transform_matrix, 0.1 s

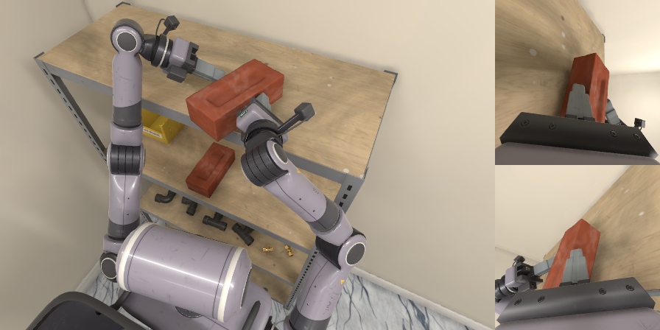R 423 9 1579, 88 43 -23, 18 -72 -67, 0. L 465 142 1573, 45 -72 -53, -17 -65 74, 0. Camera -19 -184 2004, 52 27 -81, 45 -89 -1
right matrix: 0.450 0.176 0.875 0.423 -0.547 -0.721 0.426 0.009 0.706 -0.671 -0.228 1.579; gripper: 0.000
left matrix: 0.878 -0.172 0.447 0.465 0.241 -0.648 -0.722 0.142 0.414 0.742 -0.528 1.573; gripper: 0.000

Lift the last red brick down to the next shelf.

right matrix: 0.458 0.212 0.863 0.418 -0.544 -0.701 0.461 0.021 0.703 -0.681 -0.206 1.582
left matrix: 0.878 -0.203 0.433 0.452 0.227 -0.620 -0.751 0.126 0.421 0.758 -0.498 1.581
